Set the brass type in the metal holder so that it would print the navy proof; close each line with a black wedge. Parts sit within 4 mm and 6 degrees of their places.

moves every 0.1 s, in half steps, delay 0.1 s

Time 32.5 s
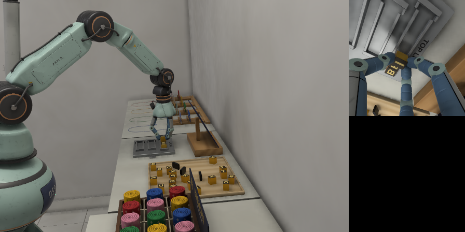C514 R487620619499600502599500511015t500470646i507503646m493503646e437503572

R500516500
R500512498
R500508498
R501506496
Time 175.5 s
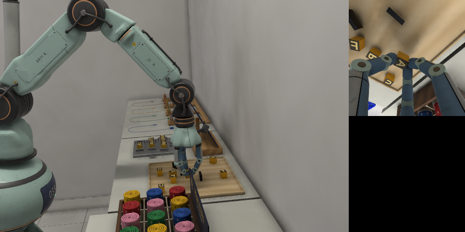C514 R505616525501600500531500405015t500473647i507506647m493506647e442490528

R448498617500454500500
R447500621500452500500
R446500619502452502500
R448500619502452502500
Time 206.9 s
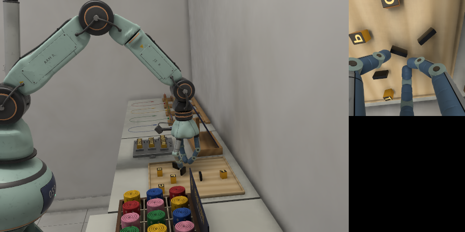C514 R507620551500600500557500582028t500456647i507504647m488507647e446496539

Rt500497500m492504500
Rm494503500
hold
hold
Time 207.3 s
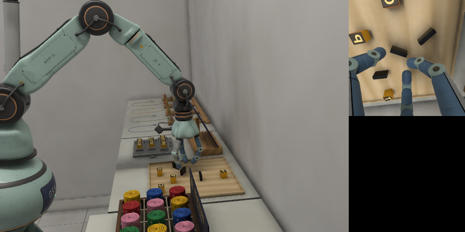C514 R507620551500600500557500582036t500453647i507504647m481511647e446496539

hold
hold
R500510500
R498522500
R500526500
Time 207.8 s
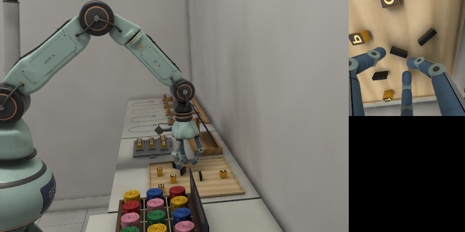C514 R507623551500600500557500582036t500453647i507504647m480511647e446497540

R500524500
R500516500
R500510500
hold
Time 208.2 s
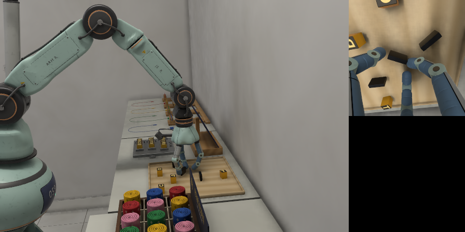C514 R507626551500600500557500582036t500453647i507504647m480511647e448499540

hold
hold
Rt500511500
hold
hold
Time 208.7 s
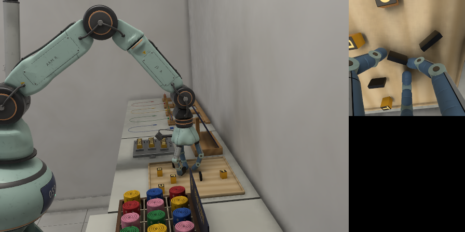C514 R507626551500600500557500582032t500460647i507505647m480511647e448499540

Rt500508500i500499500
Rt500510499i500497499
Rt500512498i500495499
Rt500512497i500492498
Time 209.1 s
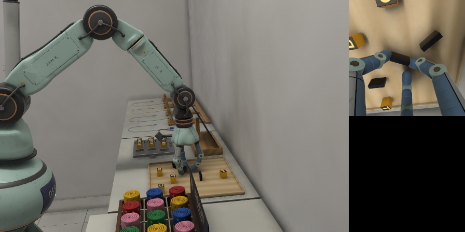C514 R507626551500600500557500582030t500464647i508507648m480511647e448499540

Rt500511496i499489496
Rt500509496i498486495
hold
hold
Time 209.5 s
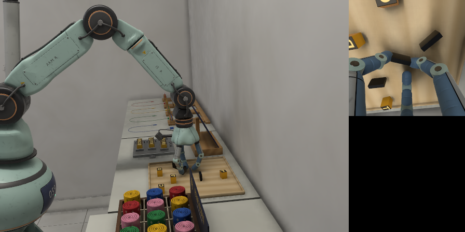C514 R507626551500600500557500582030t500465646i509506647m480511647e448499540

hold
R500488500
R498474502
R496458513500506500500
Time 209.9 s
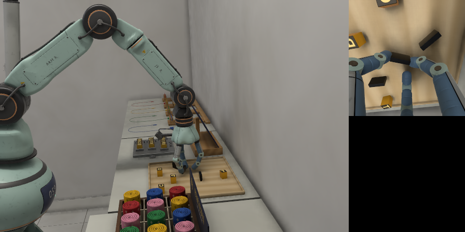C514 R506622552500600500557500582031t500464646i510506647m480511647e447498540

R493450531500512500500
R485466564502524502500
R475486599502536502500
R472498619502544502500
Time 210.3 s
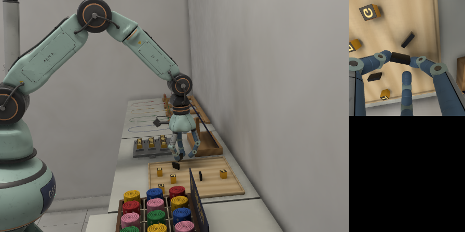C514 R503616565500600500571500571031t500464646i510506647m480511647e443494545

R471500625502546502500
R469500627504548503500
R468500629504548501500
R469500627504548501500
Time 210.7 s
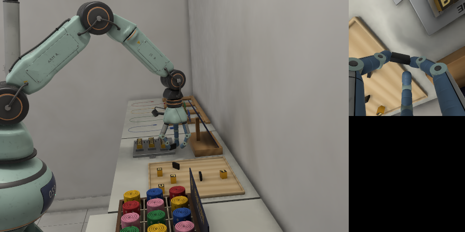C514 R497616592499600502591500543031t500464646i510506647m480511647e440496558

R468500629504548501500
R468500629504548501500
R468500629504548501500
R471500623504546501500
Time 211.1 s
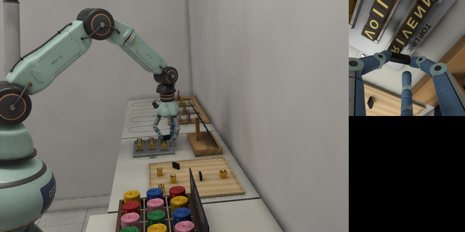C514 R490616620500600503600500508031t500464646i510506647m480511647e437502572

R474500609504542501500
R481502576504530501500
R489502541502516500500
R497502516502508500500
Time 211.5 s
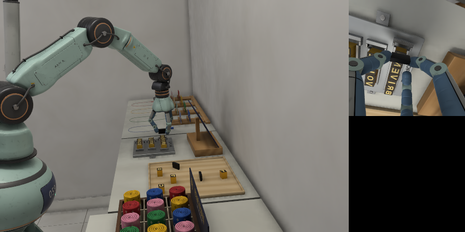C514 R486617637501600505599500485031t500464646i510506647m480511647e434508580

hold
hold
R500498500
hold
hold
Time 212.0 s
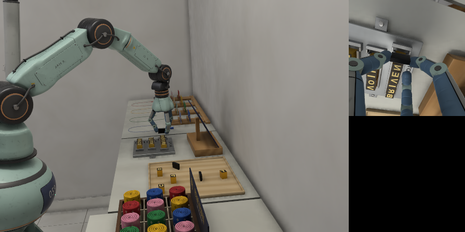C514 R485617638501600505599500484031t500464646i510506647m480511647e434508580

R500510500498502500500
R500520498496504499500
R500524498
R500520500
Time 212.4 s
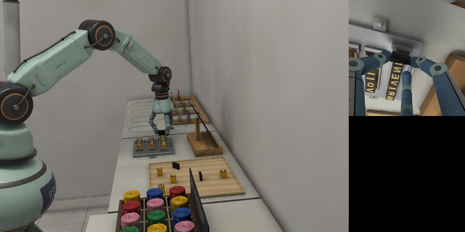C514 R486620637501600503598500482031t500464646i510506647m480511647e435510581

R500514500
R500510500
R500508500
R500506498
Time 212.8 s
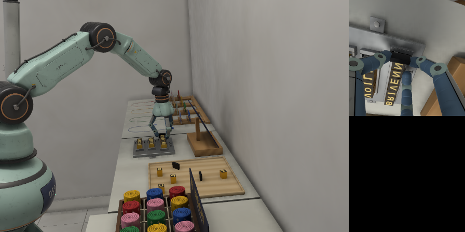C514 R486622638501600504598500482031t500464646i509506647m480511647e436511582

R500506498
hold
hold
Rt500491500i506503500
Rt500486500i508505500
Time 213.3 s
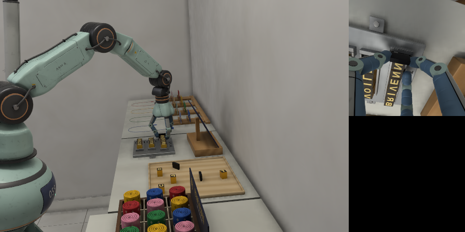C514 R486623637501600504598500482032t500463646i510506647m480511647e436512582

Rt500482499i508504499
Rt500494500i505503500
Rt500504500i499500500
Rt500509501i497498501
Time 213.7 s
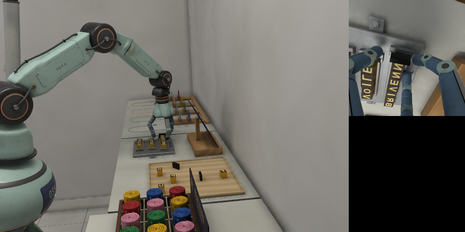C514 R486623637501600504598500482045t500451646i517510647m480511647e436512582

Ri496498501
Rt500504500
Ri498499500m500501500
hold
Rm500501499
hold
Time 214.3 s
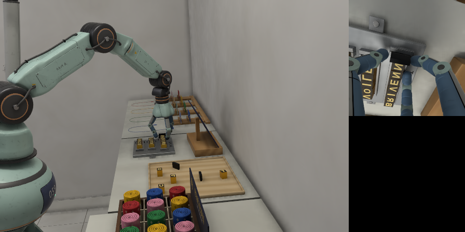C514 R486623637501600504598500482037t500458646i513508647m480512646e436512582

Rm500499500
R500492500
R500482500t500499500i500500499
R498476502500492500500
R495478505498478500500
R492482511496446499500
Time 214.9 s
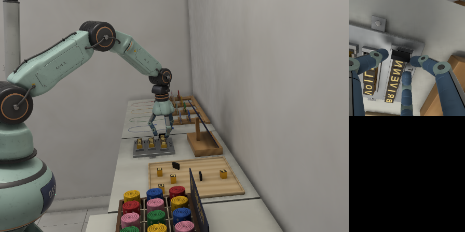C514 R485619637501600503599500487037t500457646i513507647m480511647e435510581

R487486518496416499500
R485492520496404499500
R487496516496414499500
R492500511498446500500
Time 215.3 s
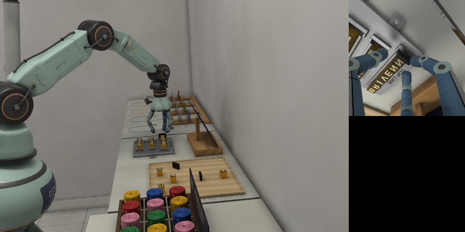C514 R483617641500600501589500545038t500457646i513508647m480511647e433510584

R497500504
R500500500500498500500
hold
Rt500508500i494496500m508496500
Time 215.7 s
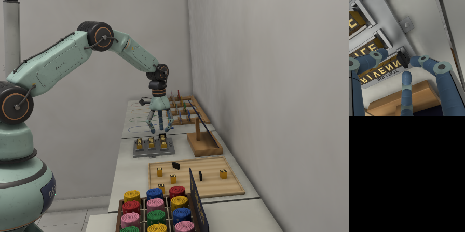C514 R482617642500600500581500558038t500457646i513508647m480511647e433511584

Rt500511504m508496501
Rt500509505i495497500m508496501
Rt500510504m508495500
Rt500516500
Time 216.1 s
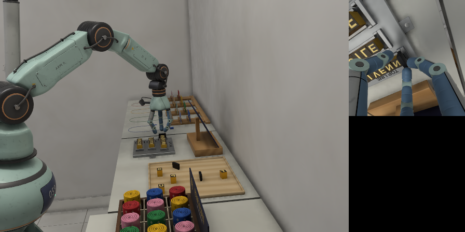C514 R482617642500600500582500558020t500468651i507504647m489507648e433511584

Rt500519497
Rt500519496m502499499
hold
hold
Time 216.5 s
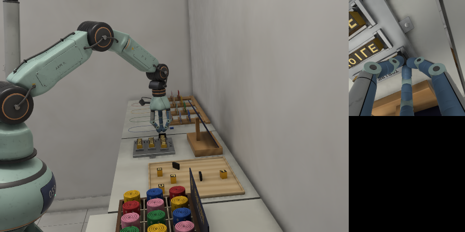C514 R482617642500600500582500558002t500490647i507504647m492504647e433511584

hold
hold
R500506500
R500512500
R500514500
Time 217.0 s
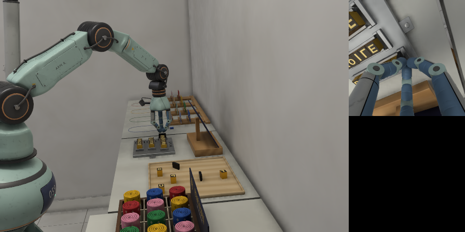C514 R482618642500600500582500558002t500491647i507504647m492504647e433511584

R500514500
R500516498
R502520498
R502522500t500500499m501499500
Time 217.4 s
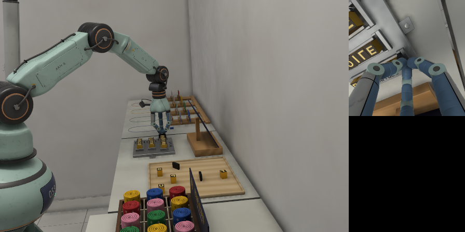C514 R482620642500600500582500558000t500492647i508505647m494504646e433512585

R500524500
R500526498m499500502
R500530498t500500501m497501503
R500532498t500499503m496501504
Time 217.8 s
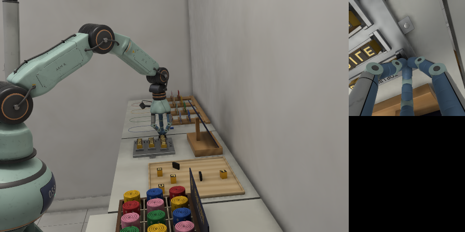C514 R482621642500600501582499558000t500493645i508505647m495504646e434513585

R498534498
R500536500t500498502m497500501
R500538500t500497502m495500501
Rt500495502m494499501
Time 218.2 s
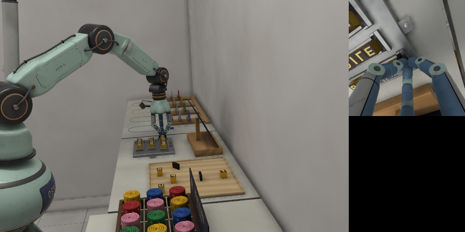C514 R482621642501600500582499558000t500494645i508505647m494505645e434513585

Rt500493504m492498503
R500532500t500491505m491497504
R500518500t500490506m491496504
R500504498
R499494496t500499500m500500501
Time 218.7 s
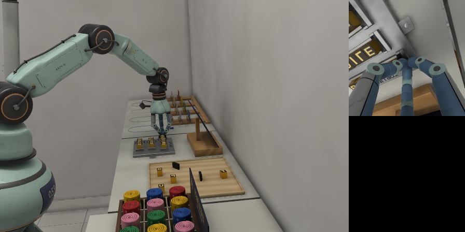C514 R482620642500600500582500558001t500492647i508505647m492503647e434513585

R500488490500498500500m504503499
R506484466500490500500t500504497m508504497
R511484435500484500500t500502499m503501498
R518490406500478500500t500501500m500499500
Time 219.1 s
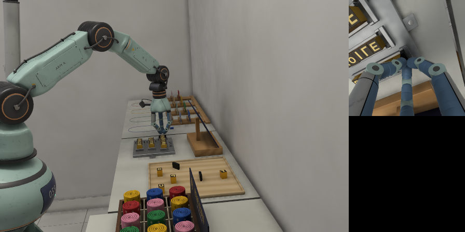C514 R483618637500600500579500562001t500492646i508505647m494505647e434507580

R525496387500474500500
R530500381500472500500m500499500
R533500378498470500500
R535500376498470500500
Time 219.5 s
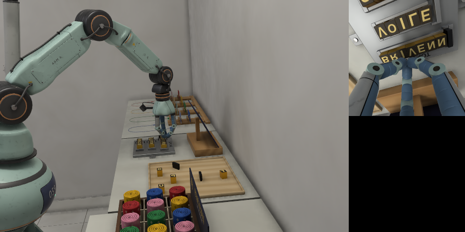C514 R489617613500600501565499576002t500492647i508505647m493505647e437498567

R539500377498470500500
R541500379498472500500
R545502380498472500500
R547502380498470500500
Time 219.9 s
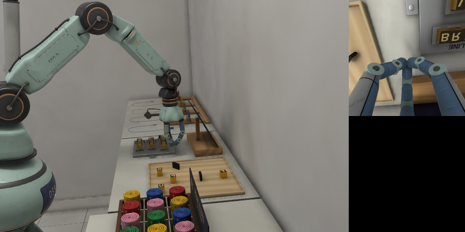C514 R497617586500600500547500588002t500492647i508505647m493505647e441495554

R550500381500470500500
R554500381500470500500
R556502382498470500500
R556506386498472500500
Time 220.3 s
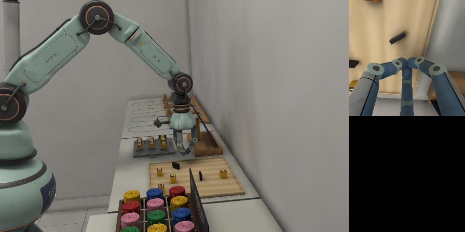C514 R508617560500600501526499597002t500492647i508505647m493505647e446497541

R551510399498476500500
R539514427498482498500
R520514463498490498500
R509508485
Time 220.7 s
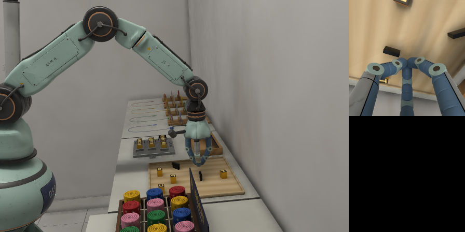C514 R518619541500600501511499599002t500492647i508505647m493505647e451502534

hold
hold
hold
hold
hold
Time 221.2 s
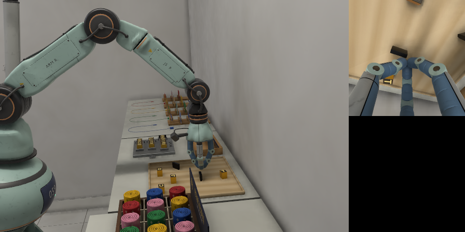C514 R519620540500600500510500600002t500492647i508505647m493505647e451502534

R500500502
hold
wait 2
Rt500490498m492504500
hold
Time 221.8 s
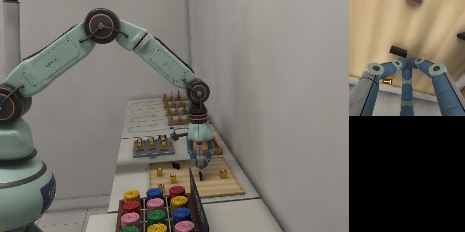C514 R519620540500600500510500600002t500492647i508505647m492505647e451502534

Rt500488499m492504499
Rt500482502m492504500
Rt500480502
Rt500480501
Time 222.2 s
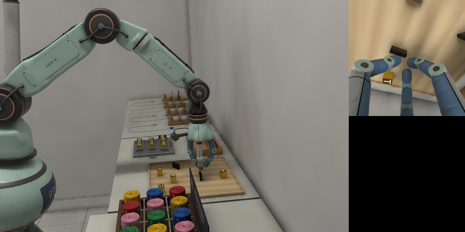C514 R519620540500600500510500600021t500473646i507504647m483510646e451502534

Rt500484500
hold
hold
Rt500498500
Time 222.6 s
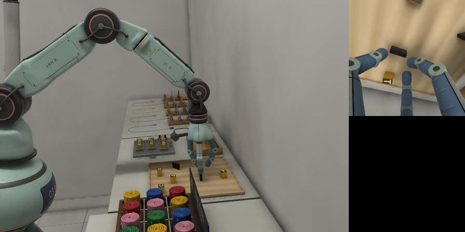C514 R519620540500600500510500600036t500454647i507504647m480511647e451502534

hold
hold
R500512500
R500524500
R500526500
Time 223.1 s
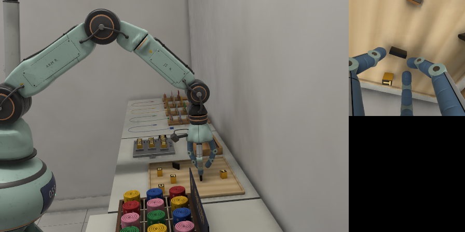C514 R518622540500600500510500600036t500454647i507504647m480511647e452504534

R502522500
R500516500
R500510500
hold
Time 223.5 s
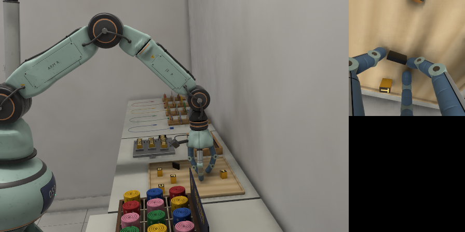C514 R519626540500600500510500600036t500454647i507504647m480511647e453506534

hold
hold
Rt500511500
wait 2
Rt500509499
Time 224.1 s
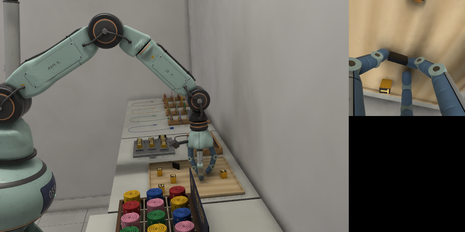C514 R519626540500600500510500600031t500461647i507506647m480511647e453506534

Rt500510498i499497499
Rt500512497i499494498
Rt500511497i498491497
Rt500510497i498488496
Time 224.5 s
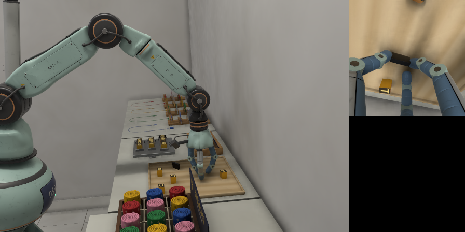C514 R519626540500600500510500600030t500465647i508508648m480511647e453506534

Ri497485495
hold
hold
R500488500
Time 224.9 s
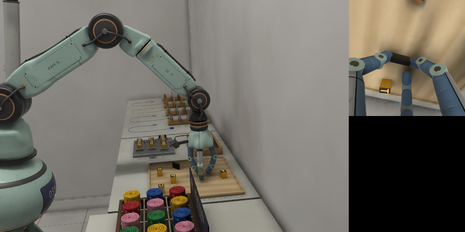C514 R519626540500600500510500600030t500464647i508506648m480511647e453506534

R498474502500502500500
R494458511500506500500
R485454528500514502500
R470466560500530502500
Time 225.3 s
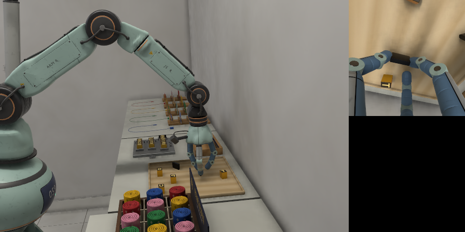C514 R518619542501600500513500599030t500464647i509506648m480511647e450500535

R454488592502544500500
R447498611502552500500
R444498616502558500500
R442500618502560502500
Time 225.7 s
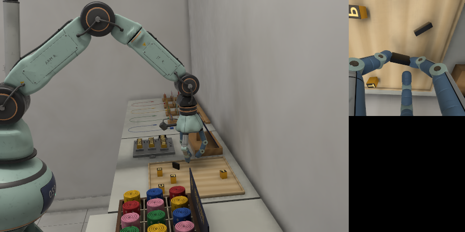C514 R508616562500600500545500589030t500464647i509506648m480511647e444496546

R442500618502558502500
R444500616502558500500
R444500616502558500500
R442500616502558500500
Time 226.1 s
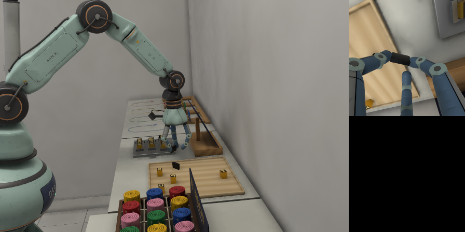C514 R495616588501600500579499561030t500464647i509506648m480511647e438494558

R442500616502558500500
R442500618502558500500
R444500616502558500500
R445500612502558500500
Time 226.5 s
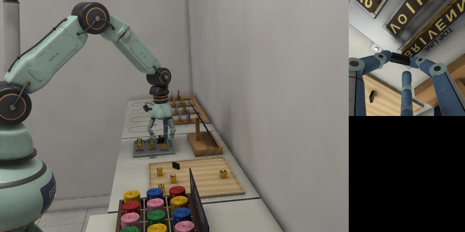C514 R483616613502600500597498523030t500464647i509506648m480511647e433497571

R450500603502552500500
R466502571502536500500
R481502539502520500500
R491502515
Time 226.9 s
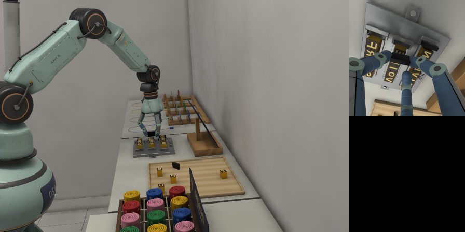C514 R474617632502600500600498491030t500464647i509506648m480511647e429500579

R499500504502502500500
hold
hold
hold
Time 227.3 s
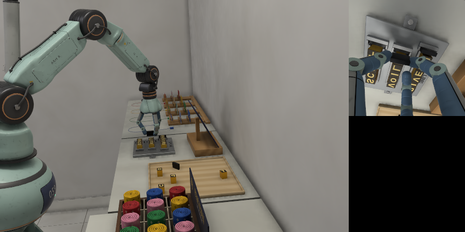C514 R473617633502600501599498489030t500464647i509506648m480511647e429500579

hold
R500500498
hold
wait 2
R502508498500506500500
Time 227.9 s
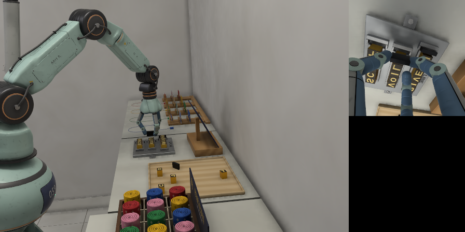C514 R473617633502600501599498489030t500464647i509506648m480511647e429500579

R502518498500510500500
R502522498500508500500
R500518500
R498514500
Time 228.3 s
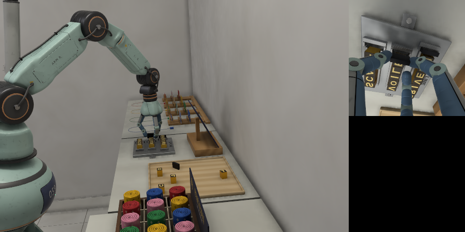C514 R474621632502600501599498483030t500464647i509506648m480511647e430502580

R498510500
R500508498
R502506498
hold
